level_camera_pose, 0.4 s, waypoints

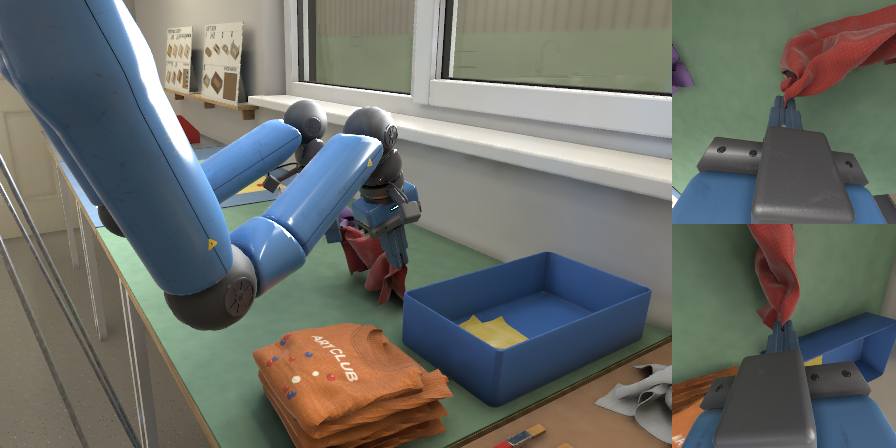R 100 327 811, 23 94 25, 82 -33 47, 3. L -3 340 955, 22 96 15, -5 17 -98, 4. Base. Camera 1209, 0 32 95, 100 0 0
R525582453523594525582467547003 L499585489522596515495517402004 B500500500

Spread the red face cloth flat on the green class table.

R524577453529592525579462547002 L498580492527594518473526407002
